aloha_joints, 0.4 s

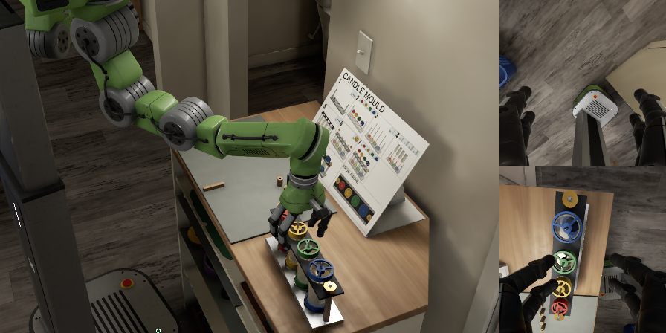R joints 66 16 61 33 124 142 -117, 292 -670 210, 0 0 -100, -100 8 0, 69, tips 19 -42 146, 18 42 146, -18 43 146, -18 -42 146. L joints 45 -21 94 44 105 165 -172, 363 478 250, 0 0 -100, 61 -79 0, 126, tips 18 74 147, 18 -74 147, -18 -74 147, -18 74 147. Torso joints 832. Base. Camera -372 -1475 1200, 44 66 -61, 84 -55 0
[0.784, -0.359, 1.648, 0.773, 1.826, 2.880, -3.011, 1.00, 0.018, 0.074, 0.147, 0.018, -0.074, 0.147, -0.018, -0.074, 0.147, -0.018, 0.074, 0.147, 1.152, 0.276, 1.058, 0.583, 2.173, 2.482, -2.042, 0.54, 0.019, -0.042, 0.146, 0.018, 0.042, 0.146, -0.018, 0.043, 0.146, -0.018, -0.042, 0.146, 0.832, 0.000, 0.000, 0.000]

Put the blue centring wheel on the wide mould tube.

done
